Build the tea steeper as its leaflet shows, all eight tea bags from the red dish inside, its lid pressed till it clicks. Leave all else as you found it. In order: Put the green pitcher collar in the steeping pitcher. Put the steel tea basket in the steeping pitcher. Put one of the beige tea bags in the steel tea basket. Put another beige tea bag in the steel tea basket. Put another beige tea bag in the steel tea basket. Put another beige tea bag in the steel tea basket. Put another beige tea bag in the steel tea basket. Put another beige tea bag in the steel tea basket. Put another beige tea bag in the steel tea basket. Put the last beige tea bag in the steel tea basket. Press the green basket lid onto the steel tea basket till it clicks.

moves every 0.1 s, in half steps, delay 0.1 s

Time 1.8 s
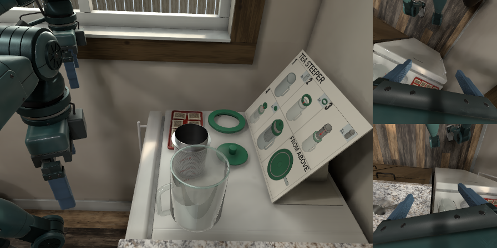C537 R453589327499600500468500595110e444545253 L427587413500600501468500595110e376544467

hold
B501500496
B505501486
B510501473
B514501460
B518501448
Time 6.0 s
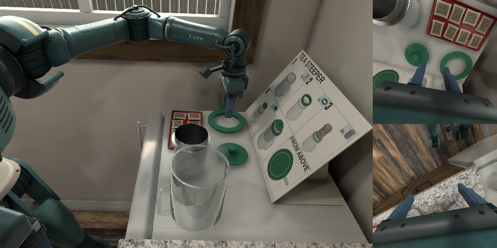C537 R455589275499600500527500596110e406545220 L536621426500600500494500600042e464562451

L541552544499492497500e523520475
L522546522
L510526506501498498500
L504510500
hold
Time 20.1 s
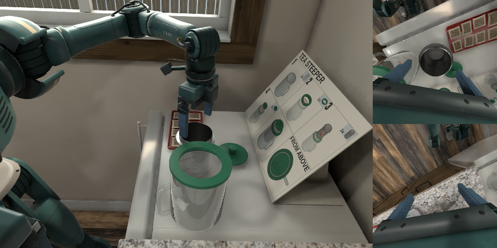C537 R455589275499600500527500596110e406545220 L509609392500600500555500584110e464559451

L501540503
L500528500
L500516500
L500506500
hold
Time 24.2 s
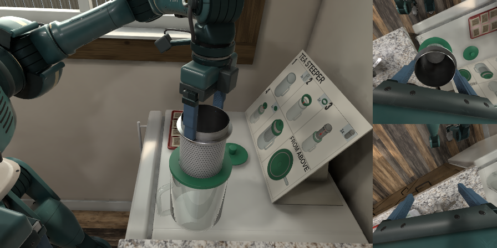C537 R455589275499600500528500596110e406545220 L511580354500600500555500583090e476537418

L500582500e507532514
L498580499
L498564499
L500548500
L500532500
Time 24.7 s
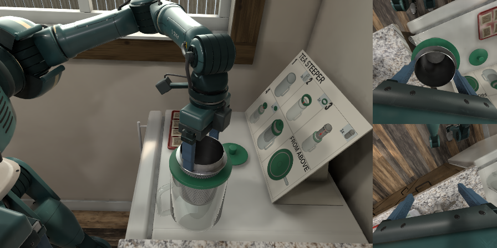C537 R455589275499600500527500596110e406545220 L511600353500600500555500583090e478545421

L500520500500500500520
L500510500
hold
hold
L500496500
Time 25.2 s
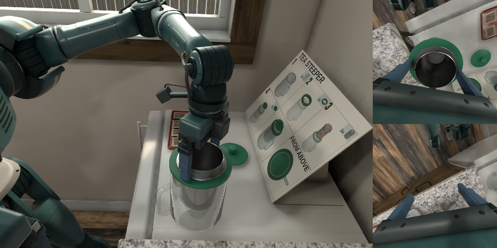C537 R455589275499600500527500596110e406545220 L511603353500600500555500583110e479547421

L500470504
L499446513500498500460
L499450547500492500460
L499468584500484500460
L502486604500480500460e464502578
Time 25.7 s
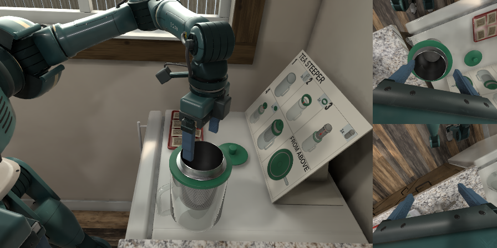C537 R455589275499600500527500596110e406545220 L511594360500600500552500586092e477545425

L502496608500478500460e457504582
L499512605500478500460
L499530601502478501462
L502552593502478501500
L500570580499478502500
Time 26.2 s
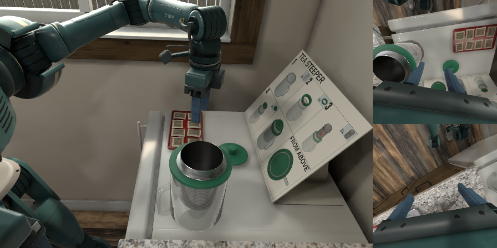C537 R455589275499600500527500596110e406545220 L511596386501600500535500594052e466548446

L500580569500478500500
L501586567502478501500
L501586567502480501500
L502584565500480500500
L502584565500480500500
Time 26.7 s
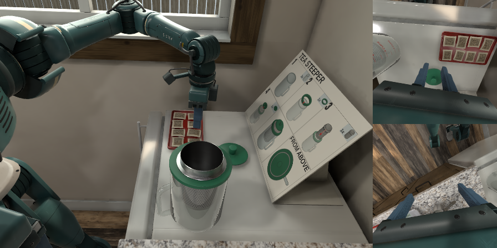C537 R455589275499600500527500596110e406545220 L511619407500600500514500599032e457558457

L502580561501480498500
L500568543501486498500e485512511
L499554523500492500500
L501528507
hold
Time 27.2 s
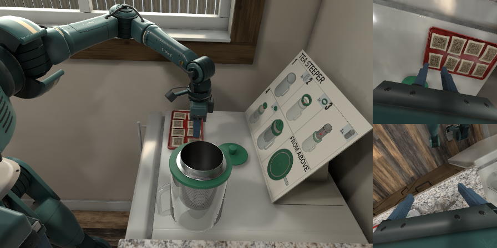C537 R455589275499600500527500596110e406545220 L511637419499600500502500600032e452564461

hold
hold
L499520497
L499538497
L498542499
L496534499
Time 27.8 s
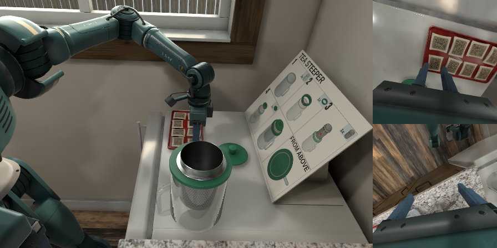C537 R455589275499600500527500596110e406545220 L511642418500600500502500600032e453565461

L499524497
L500516500500500500468
L500508500
hold
hold
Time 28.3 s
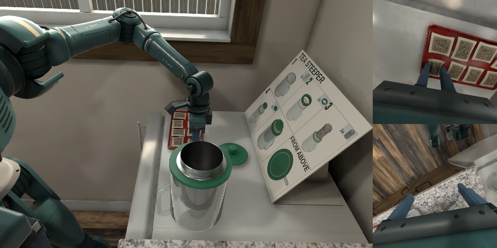C537 R455589275499600500527500596110e406545220 L510647418500600500502500600021e454566460

hold
hold
hold
hold
L500500500
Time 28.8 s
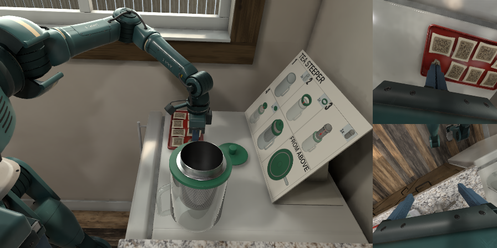C537 R455589275499600500527500596110e406545220 L510647418500600500502500600001e454566460

L499476497
L499446491
L499422470
L499412448
L500414435e523468479
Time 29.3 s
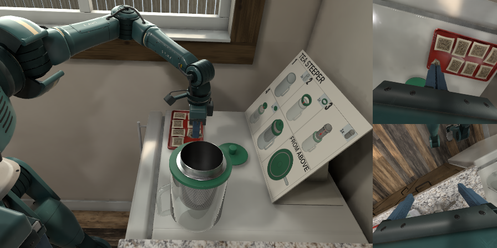C537 R455589275499600500527500596110e406545220 L510635414500600500502500600002e454564461

L500418429
L498420428
L498420428
L500422429
L500422429
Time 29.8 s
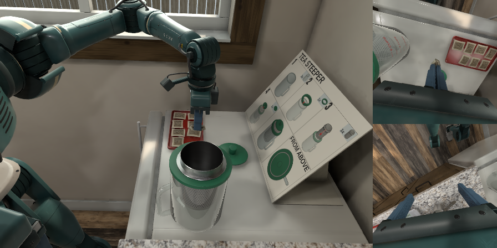C537 R455589275499600500527500596110e406545220 L510613395500600500501500600002e461556453

L500422429500502500500
L499422426e530456447
L500432420e531456439
L500448414e531464433
L501476406e534478425
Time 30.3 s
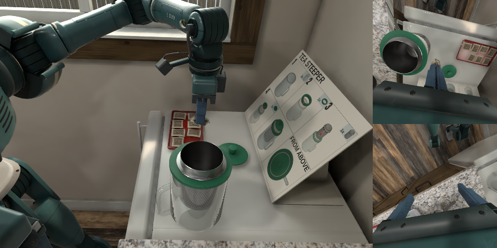C537 R455589275499600500527500596110e406545220 L511593374500600501502499600002e470545439

L503496402e532488425
L501508416e524490434
L500510440e517496453
L499506470
hold
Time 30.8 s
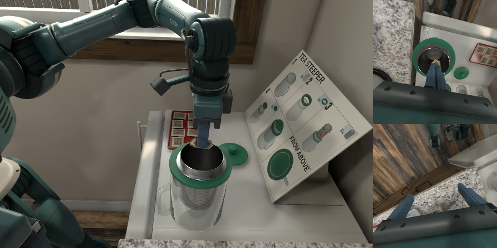C537 R455589275499600500527500596110e406545220 L511592355500600501502499600002e477541421

L500500500
hold
hold
hold
hold
hold
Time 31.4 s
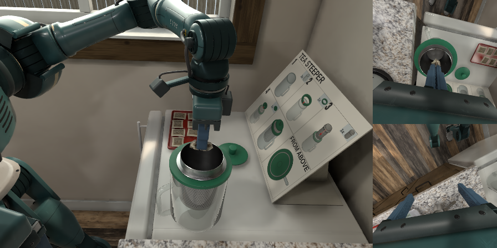C537 R455589275499600500527500596110e406545220 L511593353500600500502500600002e478542420

L502522501
L504548501
L504566501
L504568501
L502558501
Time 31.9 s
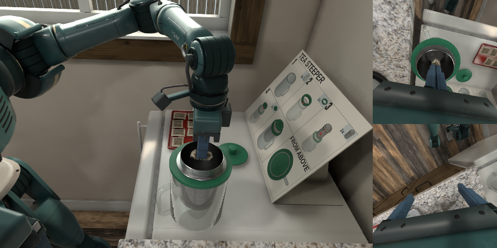C537 R455589275499600500527500596110e406545220 L511601353500600500502500600002e479545421

L501544503500500500524
L500524500
hold
hold
hold
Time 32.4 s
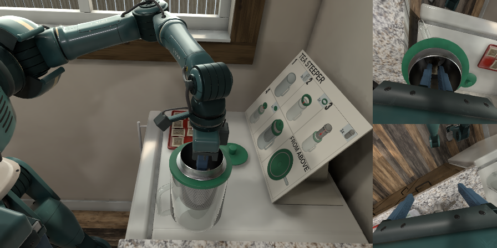C537 R455589275499600500527500596110e406545220 L512611354500600500502500600021e480550421

hold
L500494500
L500470500
L499442502500500500506e491470501
L498420510
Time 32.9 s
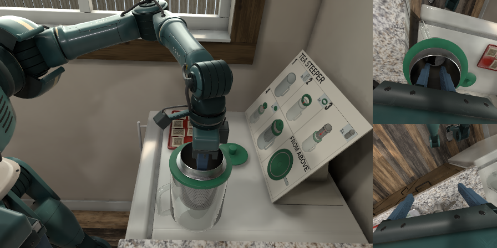C537 R455589275499600500527500596110e406545220 L512608354500600500502500600026e479549421

L492414525
L486438557
L481472585
L478500599
L478518599e454518587
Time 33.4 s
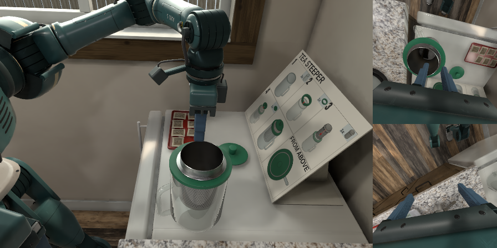C537 R455589275499600500527500596110e406545220 L509591365501600500502500600032e474543431

L481540591
L482558583
L482570577499500502500
L484574573
L484576571
